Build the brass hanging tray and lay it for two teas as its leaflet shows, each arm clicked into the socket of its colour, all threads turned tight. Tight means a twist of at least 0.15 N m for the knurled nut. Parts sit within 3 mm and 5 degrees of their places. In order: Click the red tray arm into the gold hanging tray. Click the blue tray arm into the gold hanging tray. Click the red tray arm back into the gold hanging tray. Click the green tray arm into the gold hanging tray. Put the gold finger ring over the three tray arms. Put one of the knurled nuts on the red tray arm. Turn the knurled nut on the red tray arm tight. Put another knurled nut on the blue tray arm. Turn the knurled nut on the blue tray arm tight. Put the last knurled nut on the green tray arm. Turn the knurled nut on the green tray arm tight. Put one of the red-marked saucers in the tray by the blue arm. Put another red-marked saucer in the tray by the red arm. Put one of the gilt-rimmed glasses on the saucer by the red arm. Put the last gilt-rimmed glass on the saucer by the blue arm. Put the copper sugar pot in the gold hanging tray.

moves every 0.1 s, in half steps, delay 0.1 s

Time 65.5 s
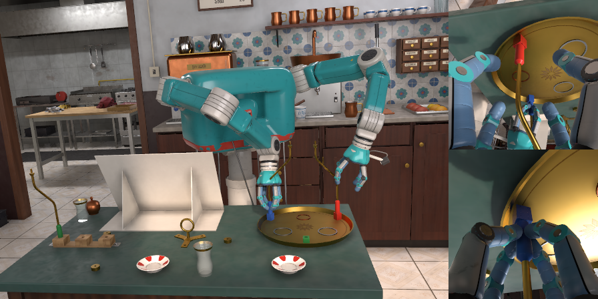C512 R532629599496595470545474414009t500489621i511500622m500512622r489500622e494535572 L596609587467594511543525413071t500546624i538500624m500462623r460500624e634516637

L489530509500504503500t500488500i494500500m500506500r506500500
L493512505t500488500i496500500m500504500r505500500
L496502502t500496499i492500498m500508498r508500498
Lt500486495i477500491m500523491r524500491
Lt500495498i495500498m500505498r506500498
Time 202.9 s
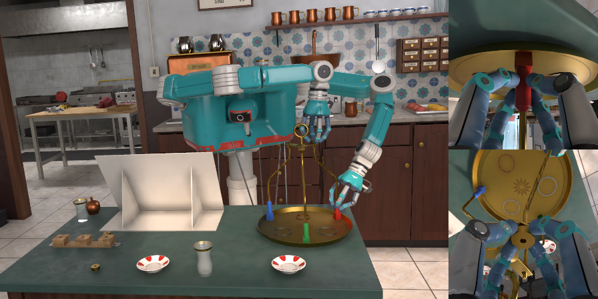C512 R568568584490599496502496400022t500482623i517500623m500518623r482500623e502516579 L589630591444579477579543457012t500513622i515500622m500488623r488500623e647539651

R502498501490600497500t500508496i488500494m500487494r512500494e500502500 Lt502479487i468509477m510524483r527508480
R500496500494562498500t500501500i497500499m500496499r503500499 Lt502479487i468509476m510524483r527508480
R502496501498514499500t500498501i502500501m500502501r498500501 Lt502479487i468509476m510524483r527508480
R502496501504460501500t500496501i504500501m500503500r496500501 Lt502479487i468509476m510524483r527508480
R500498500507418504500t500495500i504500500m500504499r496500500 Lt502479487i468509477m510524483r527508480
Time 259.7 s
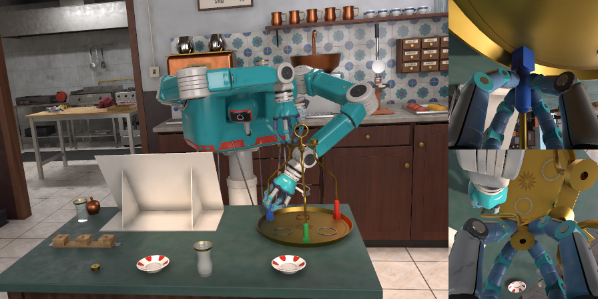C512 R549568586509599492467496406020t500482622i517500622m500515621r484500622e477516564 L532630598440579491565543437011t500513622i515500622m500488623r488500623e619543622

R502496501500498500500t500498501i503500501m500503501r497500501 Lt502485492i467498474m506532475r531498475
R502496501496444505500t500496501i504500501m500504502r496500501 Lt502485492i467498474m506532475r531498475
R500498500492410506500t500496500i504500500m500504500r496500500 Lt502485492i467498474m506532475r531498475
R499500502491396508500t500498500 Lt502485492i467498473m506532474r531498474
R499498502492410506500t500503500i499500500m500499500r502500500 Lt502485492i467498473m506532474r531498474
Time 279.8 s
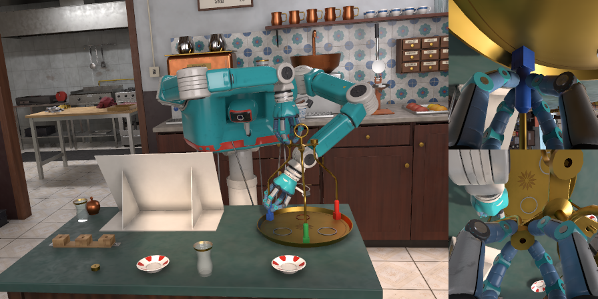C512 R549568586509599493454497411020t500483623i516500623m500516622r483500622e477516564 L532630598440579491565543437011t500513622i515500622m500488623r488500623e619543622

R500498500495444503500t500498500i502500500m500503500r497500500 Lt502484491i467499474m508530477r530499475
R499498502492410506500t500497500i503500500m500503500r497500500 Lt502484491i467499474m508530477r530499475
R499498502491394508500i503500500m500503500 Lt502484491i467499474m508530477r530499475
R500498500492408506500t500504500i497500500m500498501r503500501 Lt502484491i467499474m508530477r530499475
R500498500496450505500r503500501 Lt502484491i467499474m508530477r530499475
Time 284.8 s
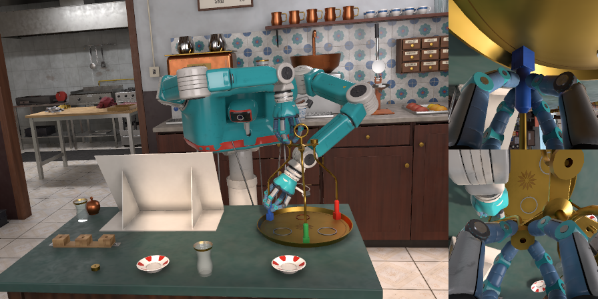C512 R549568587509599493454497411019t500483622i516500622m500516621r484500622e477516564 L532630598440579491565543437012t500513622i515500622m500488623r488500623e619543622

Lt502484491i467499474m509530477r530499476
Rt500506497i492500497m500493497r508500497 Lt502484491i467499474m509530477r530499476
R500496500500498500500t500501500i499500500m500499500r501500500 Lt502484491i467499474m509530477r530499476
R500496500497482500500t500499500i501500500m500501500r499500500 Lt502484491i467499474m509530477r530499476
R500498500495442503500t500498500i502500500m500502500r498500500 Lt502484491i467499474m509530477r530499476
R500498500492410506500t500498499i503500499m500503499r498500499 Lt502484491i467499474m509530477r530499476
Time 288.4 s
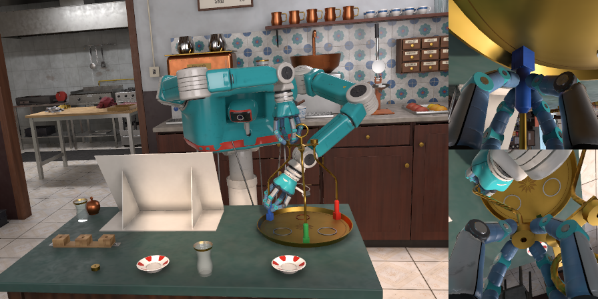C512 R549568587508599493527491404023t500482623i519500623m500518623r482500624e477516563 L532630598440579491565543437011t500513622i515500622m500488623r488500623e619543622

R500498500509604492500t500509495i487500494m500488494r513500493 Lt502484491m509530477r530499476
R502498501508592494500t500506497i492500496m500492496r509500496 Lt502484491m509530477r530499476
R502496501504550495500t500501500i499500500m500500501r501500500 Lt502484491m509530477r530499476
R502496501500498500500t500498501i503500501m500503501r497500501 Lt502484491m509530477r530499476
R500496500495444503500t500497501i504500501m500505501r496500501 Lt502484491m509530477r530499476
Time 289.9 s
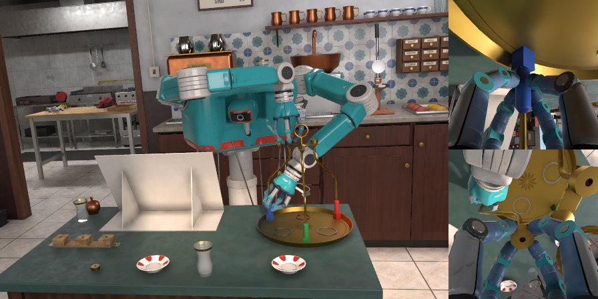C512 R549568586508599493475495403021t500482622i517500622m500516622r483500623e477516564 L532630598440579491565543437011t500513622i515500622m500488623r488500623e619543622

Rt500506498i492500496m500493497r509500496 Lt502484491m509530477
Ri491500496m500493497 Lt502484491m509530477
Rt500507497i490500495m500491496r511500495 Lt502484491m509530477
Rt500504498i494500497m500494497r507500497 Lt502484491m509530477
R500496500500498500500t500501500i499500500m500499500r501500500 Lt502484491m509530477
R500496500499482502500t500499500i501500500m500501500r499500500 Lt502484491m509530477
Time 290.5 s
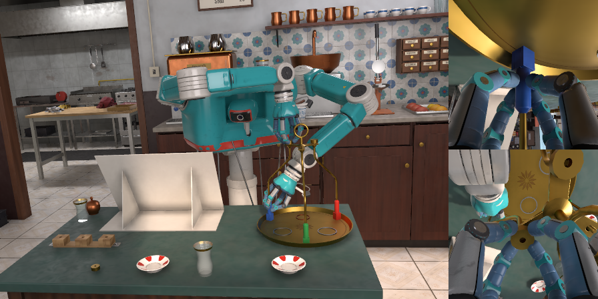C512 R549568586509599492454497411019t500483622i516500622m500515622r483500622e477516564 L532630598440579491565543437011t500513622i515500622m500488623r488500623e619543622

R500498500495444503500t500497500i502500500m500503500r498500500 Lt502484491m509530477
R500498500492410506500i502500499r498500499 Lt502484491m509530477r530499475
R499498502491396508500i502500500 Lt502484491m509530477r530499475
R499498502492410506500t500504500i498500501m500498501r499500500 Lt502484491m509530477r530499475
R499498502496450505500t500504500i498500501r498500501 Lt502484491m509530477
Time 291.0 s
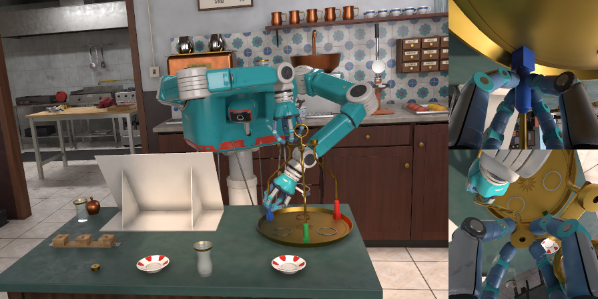C512 R549568586509599492518491402025t500480623i519500622m500518622r481500622e476516563 L532630598440579491565543437011t500513622i515500622m500488623r488500623e619543622

R500498500500502500500t500504501i497500501r498500501 Lt502484491m509530477
R500498500504556495500t500501499i497500498m500498499r503500499 Lt502484491m509530477r530499475
R500498500508590494500t500506496i491500495m500492495r510500496 Lt502484491m509530477r530499475
R500498500509604492500t500507495i490500494m500490494r511500495 Lt502484491m509530477r530499475
R499498502508590494500t500504498i495500498m500495497r505500498 Lt502484491m509530477r530499475
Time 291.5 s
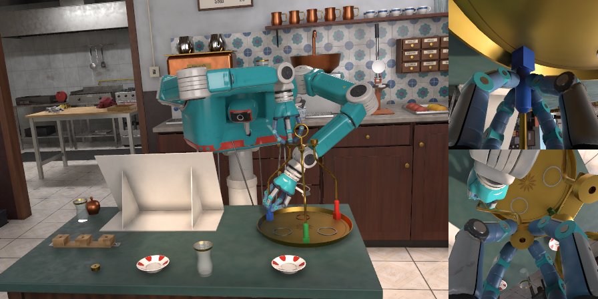C512 R549568586509599493485494401020t500482622i516500622m500516622r482500622e477516564 L532630598440579491565543437011t500513622i515500622m500488623r488500623e619543622

R499496502504550495500t500500501i501500501m500501501r499500500 Lt502484491m509530477r530499475
R500496500500498500500t500497502i503500502m500503502r496500501 Lt502484491m509530477r530499475
R500498500496446505500t500496501i504500501m500504501r495500501 Lt502484491m509530477r530499475
R499498502492410506500t500496501i505500501m500504501r495500501 Lt502484491m509530477r530499475
R499498502491394508500t500496500i504500500m500504500r497500501 Lt502484491m509530477r530499475
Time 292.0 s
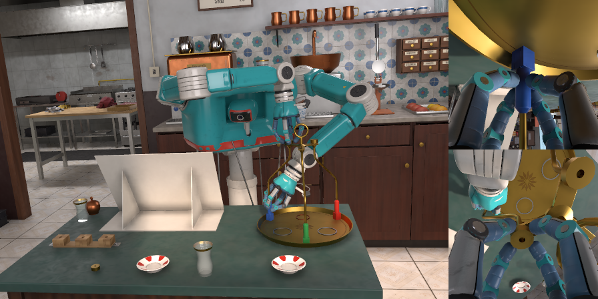C512 R549568586508599493480495402026t500480623i519500623m500519623r479500622e477516564 L532630598440579491565543437011t500513622i515500622m500488623r488500623e619543622

R500498500492410506500t500505500i496500500m500496500r503500501 Lt502484491m509530477r530499475
R500498500496452505500 Lt502484491m509530477r530499475
R500498500500502500500r505500500 Lt502484491m509530477r530499475
R500498500504554495500t500502499i499500500m500499500 Lt502484491m509530477r530499475
R500498500506590492500t500506497i494500497m500495497r506500497 Lt502484491m509530477r530499475
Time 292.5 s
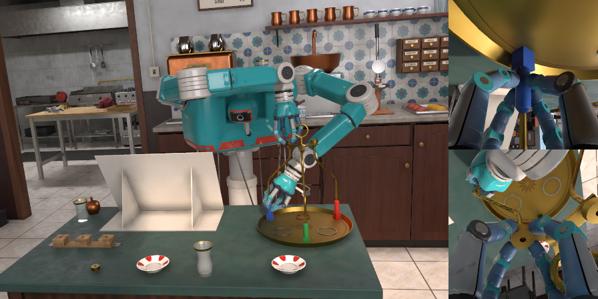C512 R549568587508599493522491403021t500482624i517500623m500517623r481500623e477517564 L532630598440579491565543437011t500513622i515500622m500488623r488500623e619543622

R500498500509606492500t500509495i489500494m500490495r510500495e497490500 Lt502484491m509530477r530499475
R500498500508592494500t500506498i492500497m500493497r507500497 Lt502484491m509530477r530499475
R500498500505550497500t500500501i500500501m500499500r501500500 Lt502484491m509530477r530499475
R499496502500498500500t500497501i503500501m500502501r498500501 Lt502484491m509530477r530499475
R499498502495444503500t500496501i505500501m500504501r496500501 Lt502484491m509530477r530499475
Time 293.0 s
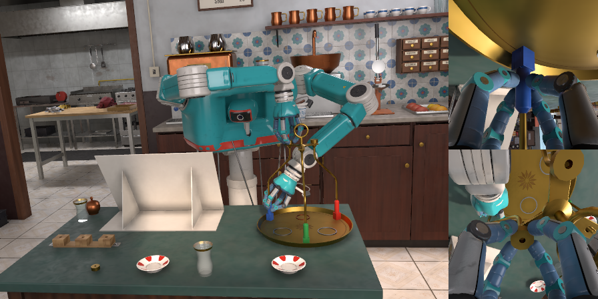C512 R549568586508599493456497410021t500482624i516500623m500516623r482500623e477515564 L532630598440579491565543437011t500513622i515500622m500488623r488500623e619543622

R500498500492410506500t500495500i505500500m500505500r495500500 Lt502484491m509530477r530499475
R500498500491396508500t500495500i505500500m500505500r495500500 Lt502484491m509530477r530499475
R499498502492410506500t500504498i498500499m500498499r501500499 Lt502484491m509530477r530499475
R499498502496450505500t500509497i491500497m500492498r508500498 Lt502484491m509530477r530499475
R500498500500502500500t500507499i495500500m500495500r505500500 Lt502484491m509530477r530499475
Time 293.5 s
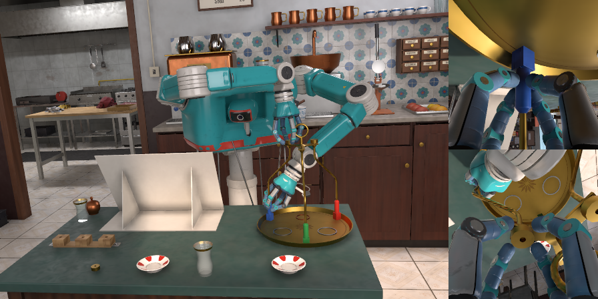C512 R549568587509599492529490405027t500479623i520500623m500520623r478500623e477515564 L532630598440579491565543437011t500513622i515500622m500488623r488500623e619543622

R500498500504556495500t500501501r504500501 Lt502484491m509530477r530499475
R500498500508590494500t500501500r499500500 Lt502484491m509530477r530499475
R500498500509604492500t500505497i493500496m500493496r506500497 Lt502484491m509530477r530499475
R500498500508590494500t500504497i494500497m500495497r505500497 Lt502484491m509530477r530499475
R499498502504550495500t500501500i499500500m500499500r501500500 Lt502484491m509530477r530499475
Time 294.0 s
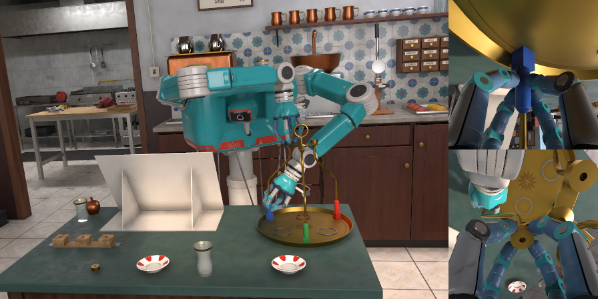C512 R549568586508599493467496406020t500483623i516500623m500516623r482500622e477515564 L532630598440579491565543437011t500513622i515500622m500488623r488500623e619543622

R499498502500498500500t500498501i503500501m500502501r498500501 Lt502484491m509530477r530499475
R500498500495446503500t500496501i504500501m500504501r497500501 Lt502484491m509530477r530499475
R500498500492410506500t500495500i505500500m500505500r496500500 Lt502484491m509530477r530499475
R499498502491394508500t500496500i505500500m500505500r496500500 Lt502484491m509530477r530499475
R499498502492410506500t500502499i498500499m500499499r501500499 Lt502484491m509530477r530499475
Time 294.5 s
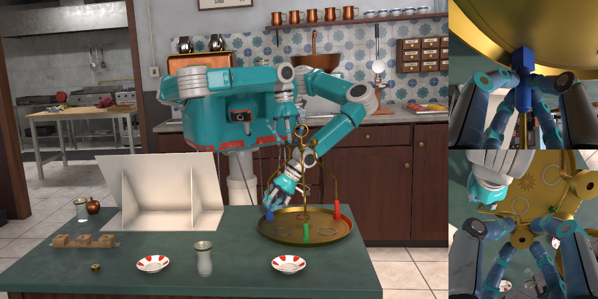C512 R549568586509599492499492400029t500478624i520500623m500520623r479500623e476515564 L532630598440579491565543437011t500513622i515500622m500488623r488500623e619543622

R500498500496452505500t500507498i491500498m500492498r508500498 Lt502484491m509530477r530499475
R500498500500502500500t500506500i495500500m500495500r504500500 Lt502484491m509530477r530499475
R500498500505554497500m500497501r503500501 Lt502484491m509530477r530499475
R500498500508590494500t500501500i498500499m500499500r501500500 Lt502484491m509530477r530499475
R500498500509606492500t500505497i491500495m500492496r508500496 Lt502484491m509530477r530499475
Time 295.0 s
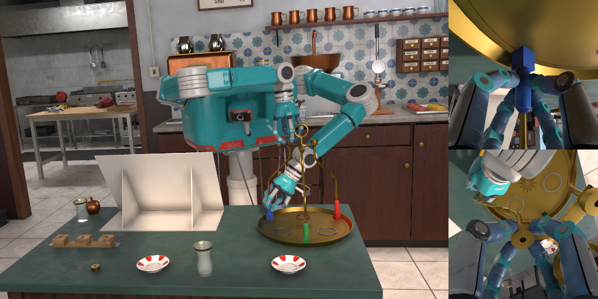C512 R549568586508599493504492400022t500482624i518500623m500517623r482500623e477516564 L532630598440579491565543437011t500513622i515500622m500488623r488500623e619543622

R500498500506592492500t500510494i485500492m500486492r513500493 Lt502484491m509530477r530499475
R499498502504552495500t500508496i489500495m500490495r511500495 Lt502484491m509530477r530499475
Rt500506497i491500496m500492496 Lt502484491m509530477r530499475
Rt500507496i490500495m500491495r511500494 Lt502484491m509530477r530499475
Rt500508496i488500494m500489494r512500494 Lt502484491m509530477r530499475
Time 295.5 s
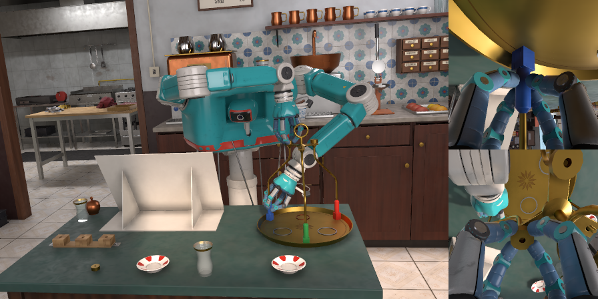C512 R549568586509599493454497411019t500483622i515500622m500515622r483500622e476515564 L532630598440579491565543437011t500513622i515500622m500488623r488500623e619543622

Rt500505498i493500497m500493497r508500497 Lt502484491m509530477r530499475
R500496500500498500500t500501500i499500500m500499500r501500500 Lt502484491m510530477r530499475
R500496500499484502500t500499500i501500500m500501500r499500500 Lt502484491m510530477r530499475
R499496502496452505500t500498500i503500500m500503500r497500500 Lt502484491m510530477r530499475
R500498503493422505500t500497500i504500500m500504500r497500500 Lt502484491m510530477r530499475
R500498500492408506500m500503500 Lt502484491m510530477r530499475
R500498500494420508500 Lt502484491m510530477r530499475
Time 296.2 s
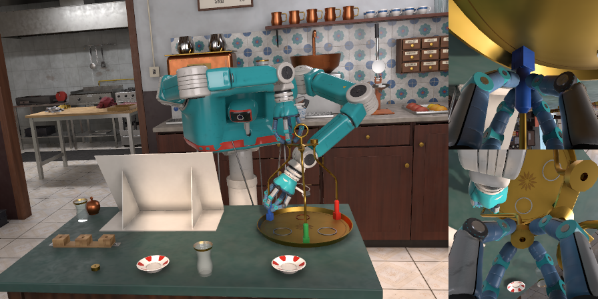C512 R549568587509599493485494401025t500480623i518500622m500518622r480500622e476516564 L532630598440579491565543437011t500513622i515500622m500488623r488500623e619543622

R500496500501456508500t500498500i502500500m500502500r499500500 Lt502484491m510530477r530499475
R502496501506486508500t500505500i496500501m500497501r504500501 Lt502484491m510530477r530499475
R500498500506500505500t500505500i496500501m500497501r504500501 Lt502484491m510530477r530499475
Lt502484491m510530477r530499475
Rt500499500i494500500m500495500r506500500 Lt502484491m510530477r530499475
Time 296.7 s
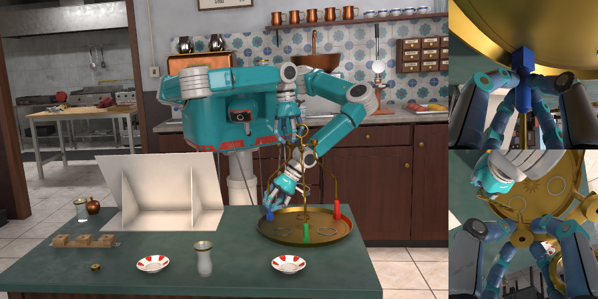C512 R549568586505600496522495403024t500482623i518500623m500519623r481500623e478516564 L532630598440579491565543437011t500513622i515500622m500488623r488500623e619543622

Rt500503499i495500498m500496498r505500498 Lt502484491m510530477r530499475
Rt500514493i480500489m500481490r520500489 Lt502484491m510530477r530499475
Rt500524485i468500476m500470478r532500477 Lt502484491m510530477r530499475
Rt500527481i463500469m500466472r536500470 Lt502484491m510530477r530499475
R500496500498498499500t500526482i464500470r535500471 Lt502484491m510530477r530499475
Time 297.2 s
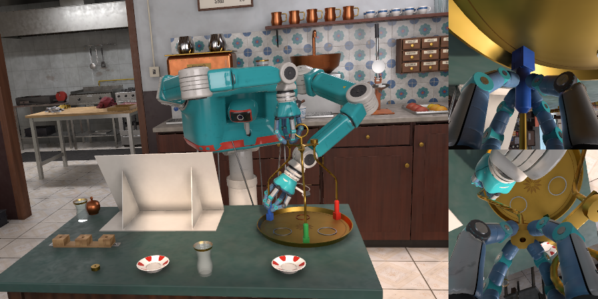C512 R549568586504600496521496402017t500484622i515500623m500514622r485500623e478516564 L532630598440579491565543437011t500513622i515500622m500488623r488500623e619543622

Lt502484491m510530477r530499475
Ri465500471 Lt502484491m510530477r530499475
R500496500500504500500m500467474 Lt502484491m510530477r530499475
R500496500500514500500 Lt502484491m510530477r530499475
R500496500500524500500 Lt502484491m510530477r530499475
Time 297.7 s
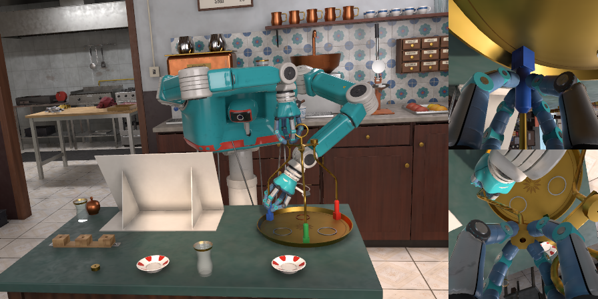C512 R549568586505600496520495402017t500484622i515500623m500514622r485500622e478516564 L532630598440579491565543437011t500513622i515500622m500488623r488500623e619543622

R500496500501528498500 Lt502484491m510530477r530499475
R500496500501528498500 Lt502484491m510530477r530499475
R500496500501526498500 Lt502484491m510530477r530499475
R500496500501522498500 Lt502484491m510530477r530499475
R500496500500514500500 Lt502484491m510530477r530499475
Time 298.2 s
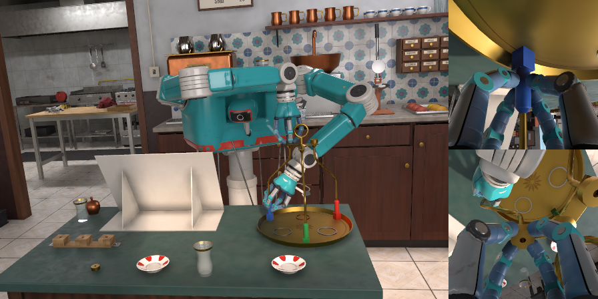C512 R549568586505600496496496400017t500484622i515500623m500514622r485500622e478516564 L532630598440579491565543437011t500513622i515500622m500488623r488500623e619543622

Lt502484491m510530477r530499475
Lt502484491m510530477r530499475
Lt502484491m510530477r530499475
R500496500500504500500 Lt502484491m510530477r530499475
R500496500501514498500 Lt502484491m510530477r530499475
R500496500501524498500 Lt502484491m510530477r530499475
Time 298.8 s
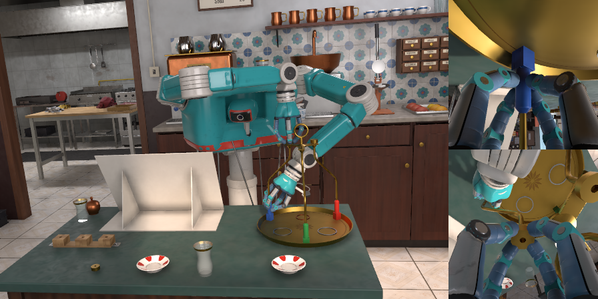C512 R549568586504600496490496401017t500484622i515500623m500514622r485500622e478516564 L532630598440579491565543437011t500513622i515500622m500488623r488500623e619543622

R500496500501526498500 Lt502484491m510530477r530499475
R500496500500520500500 Lt502484491m510530477r530499475
Lt502484491m510530477r530499475
R500496500498504499500 Lt502484491m510530477r530499475
Lt502484491m510530477r530499475
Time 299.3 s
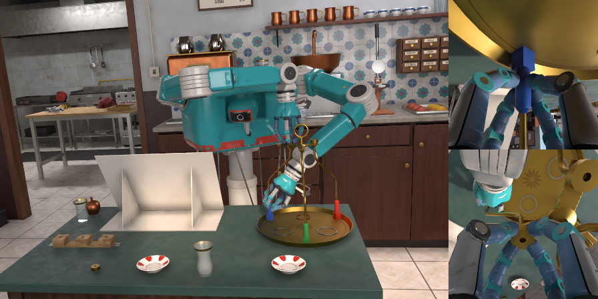C512 R549568586504600496475497403017t500484622i515500623m500514622r485500622e478516564 L532630598440579491565543437011t500513622i515500622m500488623r488500623e619543622

Lt502484491m510530477r530499475
R500496500500500500500 L502506501t502484491m510530477r530499475
R500496500500496500500i464499470r534499472 L502502501t502484491m510530477r530499475
R500496500500494500500 L500500503t502484491m510530477r530499475
R500496500500496500500 Lt502484491i467499474m510530477r530499475
Rt500516491i476499485m500478487r523499486 Lt501490495i478500486m504521487r520500486
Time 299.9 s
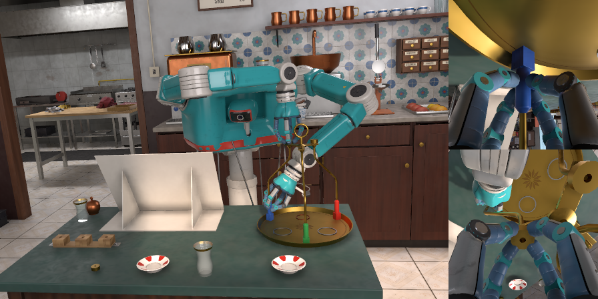C512 R549568586505600496478497403017t500484622i515500623m500514622r485500622e478516564 L532630598440580491565542438011t500513622i515500622m500488623r488500623e619543622

Rt500503499i495500498m500496498r505500498 Lt500498499i496500498m501504498r504500498
Rt500499500i501500500m500501500r499500500 Lt500501500i501500500m500499500r499500500
Rt500498500i502500500m500502500r498500500 Lt500502500i503500500m500498500r498500500
Rt500497499i503500499m500503499r497500499 Lt500503500i504500500m500497500r497500500
Rt500496500i506500500m500505500r495500500 Lt500507500i507500500m500492499r492500499
Rt500495500i506500500m500506501r494500500 Lt500513501i509500501m500488500r486500500
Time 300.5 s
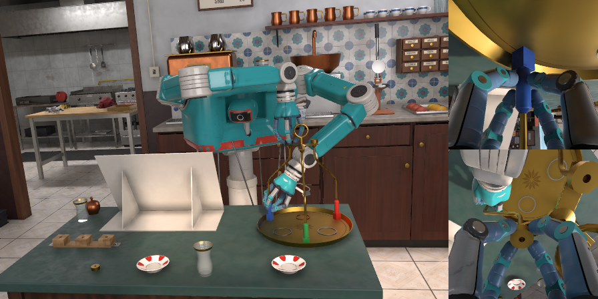C512 R549568586505600496478497402023t500481623i517500623m500517622r482500623e478515564 L532630598440579491565543437017t500516622i517500622m500485623r485500623e619544622

Rm500505501r496500500 Lt500510501r489500500
Rt500499500m500504501r498500500 Lt500505501i505500501
Lr498500500
hold
Li501500500
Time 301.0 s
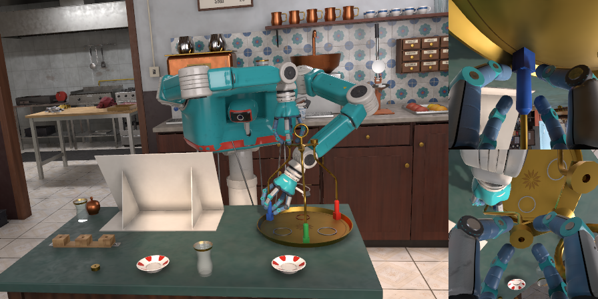C512 R549568586505600496478497402033t500477623i523500623m500523623r477500623e478515564 L532630598440579491565543437040t500527623i526500623m500473623r473500623e619544623

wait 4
R499498504
Rt500499500
hold
hold
R499492504500494500500 L507488501t500501500i501500500m500499500r499500500
R498484506500490500500 L514478502
R495472509499488502500 L520470504
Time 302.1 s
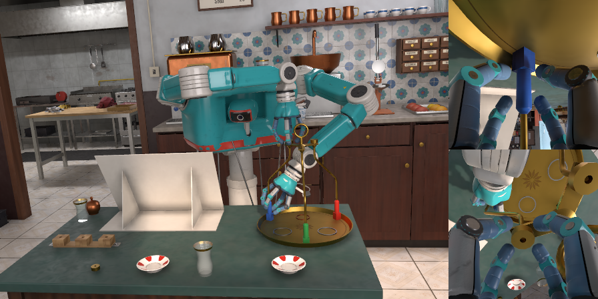C512 R549568587505600496480497402034t500476623i523500623m500523623r477500623e478515564 L532630598440579491565543437040t500527623i527500623m500473623r473500623e620543623

R492462509499486502500 L523464507
R489454509500486500500 L529458506e523460510
R485450508500490500500 L532454506e526452512
R472462502 L536452504e528452516
R453482494500504500500t500496500i504500500m500504500r496500500 L540450505501500498500
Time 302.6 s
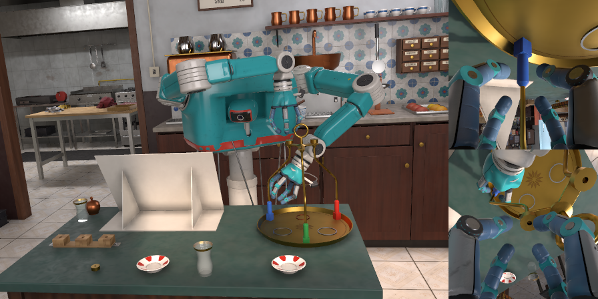C512 R546558588505600496491497400034t500476623i523500623m500523623r477500623e476510564 L539620599440579491565543437042t500527623i527500623m500472623r472500623e626534625

R429506481500514500500 L555440510501500493500
R411522472500520500500i504500500 L566428515502500488500
R407534468502524501500 L575424517503498487500
R408538466502528501500 L577426518503498484500
R411540466500530503500 L578426517503500484500
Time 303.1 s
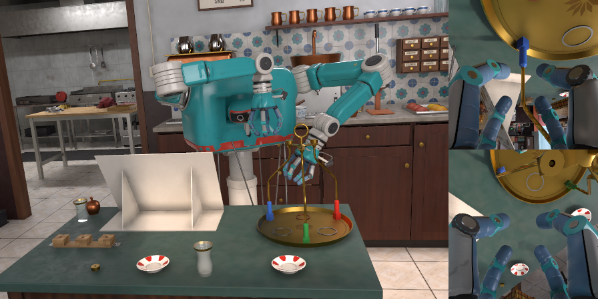C512 R528561583504600496479497402042t500472623i527500623m500527623r473500623e457512560 L556604602446583491569539439042t500527623i527500623m500472623r472500623e637518636

R412542464500530503500 L579426512504500483500
R414542466502530501500e406512509 L580428508503498481500
R415542467500530500500e410510516 L581428504504498480500
R418540467500532500500e412516520 L582432491504498480500
R418540467502534501500 L577440474504500480500
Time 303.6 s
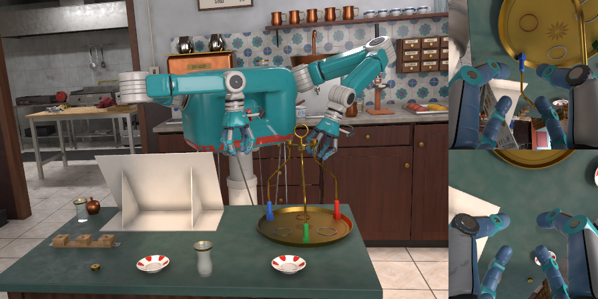C512 R504572573502600496452497412042t500472623i528500623m500527623r473500623e432517561 L578585604460591493576528441042t500527623i527500623m500472623r472500623e645503654

R419538465502534501500 L559462443504500480500
R419538465500534500500 L535490416505498478500e464488438
R419538465500534500500 L505520405505498478500
R419538465502534501500 L483540406504498480500
R419538468502534501500 L472556413503498481500
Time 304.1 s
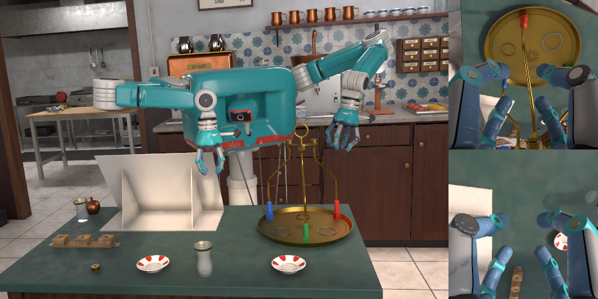C512 R483583563501600496427498431042t500472623i528500623m500527623r473500623e410520569 L591579588478598497580517443042t500527623i527500623m500472623r472500623e639499646

R421536469502534501500 L467564419503498481500
R419536468500534500500 L465574428501498483500
R421536467500534500500 L468578439500498484500
R419536468500534500500 L477574456500498487500
R418536470500534500500 L484566473501498490500
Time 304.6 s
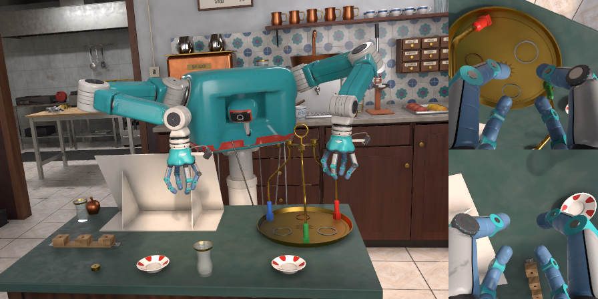C512 R462594554500600498409499458042t500472623i528500623m500527623r473500623e396521579 L583597567494600501583506445042t500527623i527500623m500472623r472500623e620511623

R418536470500534500500 L489550488501498493500
R418536470500532500500 L495534496
R417536471500532500500 L498516499498500499500
R415536470500532500500
R413538470500532500500e488502514
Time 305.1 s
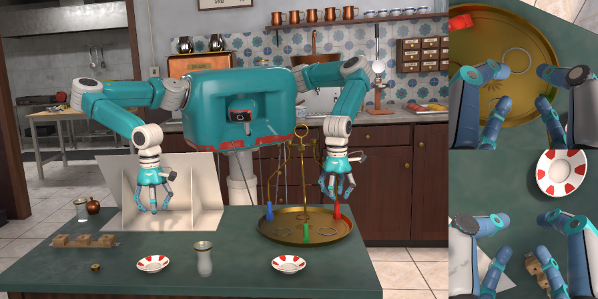C512 R440605545500600499401499488042t500472623i528500623m500527623r473500623e389521587 L581610563499600502584502445042t500527623i527500623m500472623r472500623e613519617

R413540470500532500500e495506506
R414542468500530500500e496508505
R411544469500528500500
R411544469500528500500
R414548471500526500500
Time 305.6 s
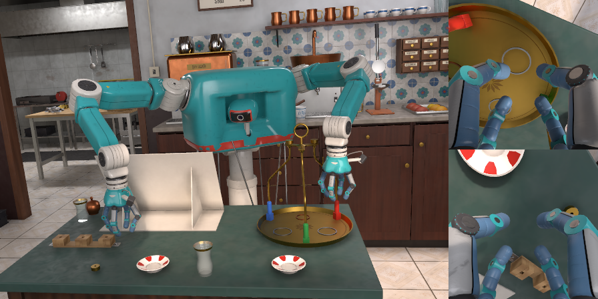C512 R417616536500600500401500516042t500472623i528500623m500527623r473500623e387523589 L581610563499600501584501445042t500527623i527500623m500472623r472500623e613519617

R429546476500520500500
R445542482500516500500
R464534487
R480526493497504500500
R491514498
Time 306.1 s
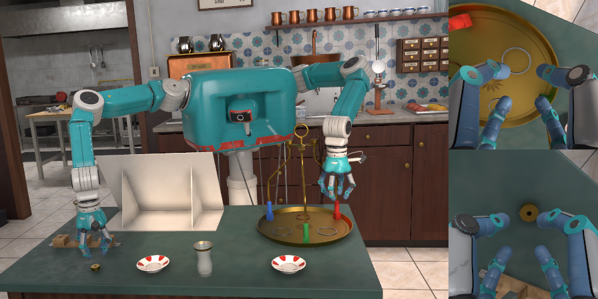C512 R400629529500600501406500533042t500472623i528500623m500527623r473500623e389532587 L581610563499600501584501445042t500527623i527500623m500472623r472500623e613519617

hold
hold
hold
R503506497
R504516493502500501500
R504522493
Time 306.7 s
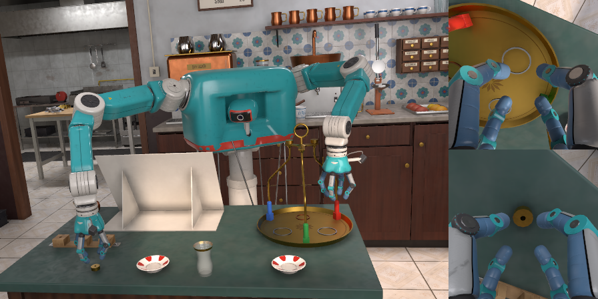C512 R399631528500600500406500534042t500472623i528500623m500527623r473500623e389534586 L581610563499600501584501445042t500527623i527500623m500472623r472500623e613519617

R502522494
R501520498
R500516500t500503500i496500500m500496500r503500500
R500510500t500504500i495500500m500495500r504500500
R500506500
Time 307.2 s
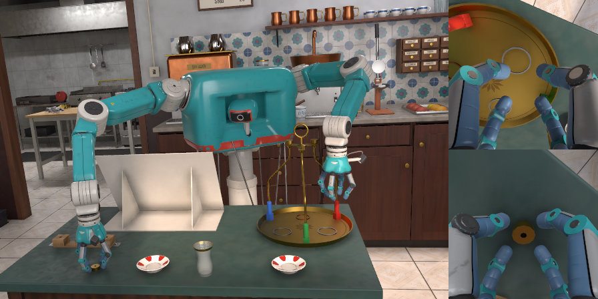C512 R400637527500600501406499534041t500473623i527500623m500527623r473500623e392539584 L581610563499600501584501445042t500527623i527500623m500472623r472500623e613519617

Rt500504500i495500500m500495500r504500500
Rt500504500i495500500m500495500r504500500
Ri495500500m500495500r504500500
Rt500504501i495500500m500495500r504500501
Rt500504501i495500500m500495500r504500501
